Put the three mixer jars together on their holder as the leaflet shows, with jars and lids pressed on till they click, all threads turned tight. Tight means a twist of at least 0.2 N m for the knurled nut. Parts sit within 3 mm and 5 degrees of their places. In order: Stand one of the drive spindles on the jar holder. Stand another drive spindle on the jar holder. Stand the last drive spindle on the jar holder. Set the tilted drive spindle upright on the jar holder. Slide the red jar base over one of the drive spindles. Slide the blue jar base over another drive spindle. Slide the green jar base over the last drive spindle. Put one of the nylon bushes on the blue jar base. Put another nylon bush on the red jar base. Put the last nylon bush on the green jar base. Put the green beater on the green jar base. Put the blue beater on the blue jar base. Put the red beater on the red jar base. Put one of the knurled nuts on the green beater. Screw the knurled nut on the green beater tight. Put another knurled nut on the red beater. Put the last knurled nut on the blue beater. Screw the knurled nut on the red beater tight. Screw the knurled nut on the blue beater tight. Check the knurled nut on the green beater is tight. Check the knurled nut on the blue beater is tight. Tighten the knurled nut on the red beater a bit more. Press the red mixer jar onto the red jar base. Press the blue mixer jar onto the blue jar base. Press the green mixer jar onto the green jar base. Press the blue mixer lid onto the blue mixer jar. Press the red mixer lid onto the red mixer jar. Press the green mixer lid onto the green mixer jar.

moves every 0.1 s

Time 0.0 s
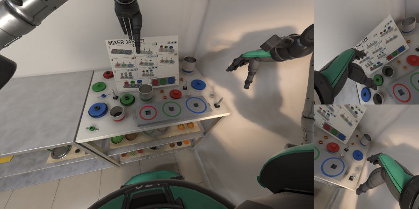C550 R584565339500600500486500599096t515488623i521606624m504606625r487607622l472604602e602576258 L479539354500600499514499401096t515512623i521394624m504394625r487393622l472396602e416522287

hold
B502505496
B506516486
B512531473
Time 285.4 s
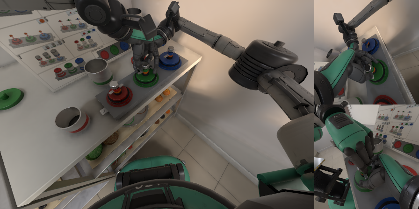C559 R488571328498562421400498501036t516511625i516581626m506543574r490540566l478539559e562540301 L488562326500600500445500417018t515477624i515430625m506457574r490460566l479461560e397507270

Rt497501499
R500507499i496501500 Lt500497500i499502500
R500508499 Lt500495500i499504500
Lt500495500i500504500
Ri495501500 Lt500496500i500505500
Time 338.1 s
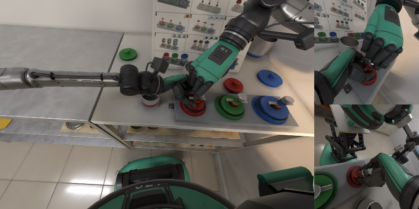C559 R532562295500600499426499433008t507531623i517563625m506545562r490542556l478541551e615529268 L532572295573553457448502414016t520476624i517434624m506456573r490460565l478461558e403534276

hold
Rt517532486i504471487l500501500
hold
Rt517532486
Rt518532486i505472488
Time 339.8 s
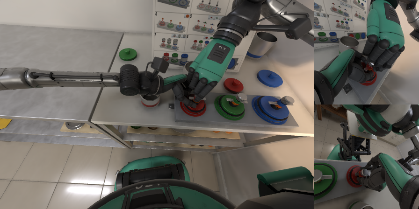C559 R533561295500600499443499418022t514521624i515572626m506544572r490541562l478539556e611530273 L532571295573554457449501414017t519476624i517433624m506456573r490460565l478461559e403534276

R500487500m500500502r500500502l501499503 L500502500500500501500i498489501m500500501r500500501
R500485500t501500500m500500502r500500502 Lt496507501i498490501m500500501
R500485500r500500502 Lt496506500i498492500
R500489500l500501501e499493501 L500503500t496504500i497493500
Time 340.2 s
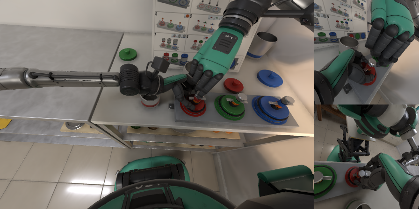C559 R533556295500600499443499418021t515522624i515572626m506543574r490540565l479538558e610529274 L532571295573554457448501414028t516484624i516425625m506456574r490460566l479461559e402534276

R500493500 Li497493500
L499503501
L498502502
R500500501 L494499504
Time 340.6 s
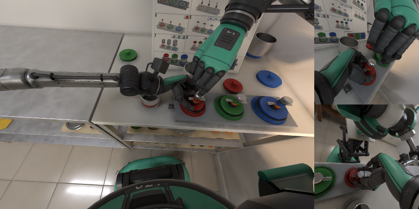C559 R533554295500600499443499418021t515522624i515572626m506543574r490541566l479539559e610528275 L532572295573554457448501414032t515485624i515422625m506456574r490460566l479461559e402534276

L490494507i499498500
L486489509t500494500i501506500
L484485510t502484498i503516498m500500497r500500498l500500498
L484485509t503475495i504525496r500500497
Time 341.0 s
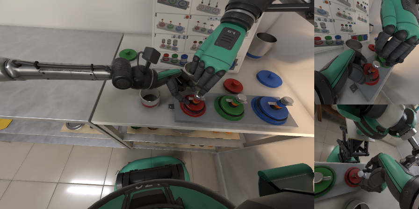C559 R533554295500600498443499418021t515522624i515572626m506543574r490541566l479539559e610528274 L526568299572554457448501414024t515480624i515425625m506456574r490460565l479461559e399527274

L487487507t500505500i500497500m500500501r500500501l500500501
L486487507m500500502
L481483511500500500500i498486502
L476482514
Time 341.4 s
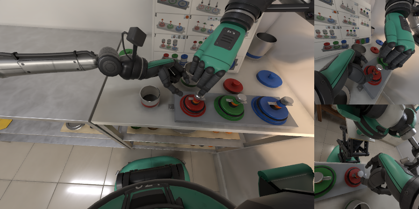C559 R533554295500600498443499418021t515522624i515572626m506543574r490541566l479539559e610528274 L519562302572554457448501414028t515483624i515423625m506456574r490460566l479461560e394528270

L473484515
L475486515
L479489513e491502491
L486493509
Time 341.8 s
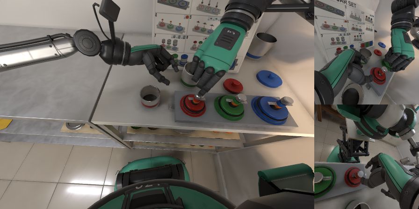C559 R533554295500600498443499418021t515522624i515572626m506543574r490541566l479539559e610528274 L509556309572554457448500414031t515485624i515422625m506456574r490460566l479461560e389530265

L493497504
hold
hold
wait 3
R500500499
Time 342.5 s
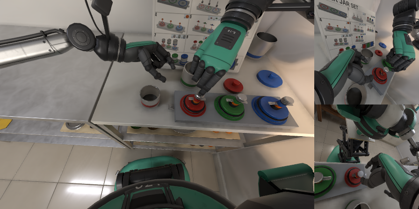C559 R533554295500600498443499418021t515522624i515572626m506543574r490541566l479539559e610528274 L507555310572554457448500414031t515485624i515422625m506456574r490460566l479461560e388530264

hold
hold
hold
R511497506500503500500 L496501497503503504500
R523493513500508500500 L492501495506506509500
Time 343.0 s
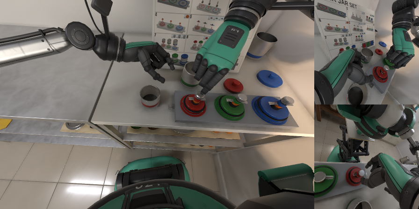C559 R536553297500600498441499419021t515522624i515572626m506543574r490541566l479539559e611528273 L506555309569558456446501416031t515485624i515422625m506456574r490460566l479461560e388530264

R532491518500517500500 L490501493509510514500
R537490520501524500500 L491501492512514517500
R539489521501528500500 L491501492515516518500
R539489522501530499500 L491501492517517518500
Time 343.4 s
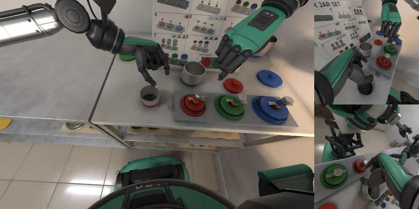C559 R551549305500600499416499445021t515522624i515572626m506543574r490541566l479539559e618526262 L501557306543580459430501429031t515485624i515422625m506456574r490460566l479461560e389525266

R538490522501530499500 L490502492518517518500e506480505
R538490522501530499500 L490502491519516517500
R538490523501530499500 L491503490520516515500
R538491524500529499500 L491504490520516513500
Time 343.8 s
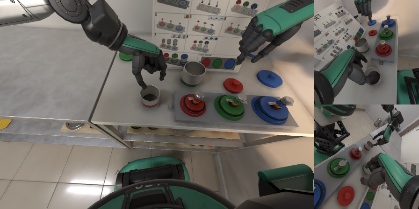C559 R568545315501600500401501487021t515522624i515572626m506543574r490541566l479539559e622524251 L495559303515596477415501448031t515485624i515422625m506456574r490460566l479461560e391518267

R536492525500529499500 L493505492519515511500
R536493526501529499500 L495506494517513509500
R540494531501524499500 L497508496513510507500
R543495536501519499500 L498509497508506504500
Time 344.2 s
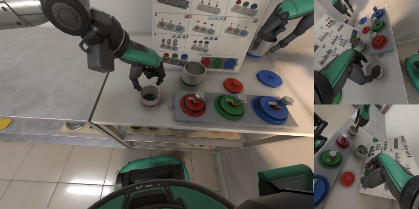C559 R584542327501600500403501525021t515522624i515572626m506543574r490541566l479539559e623523248 L493562302501600498407500463031t515485624i515422625m506456574r490460566l479461560e390516266

R540498537500521500500 L500508499
R536499536500525500500 L500507500
R533500533501528500500 L500504500500500500500
R530500532501529499500
